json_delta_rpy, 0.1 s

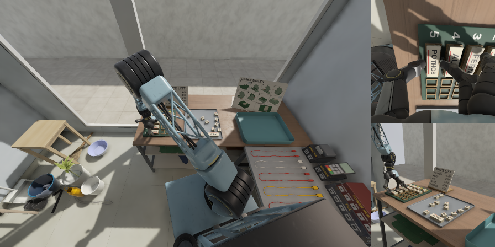R 680 276 47, 4 -1 -100, 97 -26 4, 34, tips 0 -31 176, 30 112 166, 0 27 178, -30 113 166. Camera 12 182 908, 60 -18 -78, -29 -96 0

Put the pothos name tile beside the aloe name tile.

{"arm": {"position": {"x": 0.0, "y": -0.1, "z": 5.0}, "grip": 0.25}}
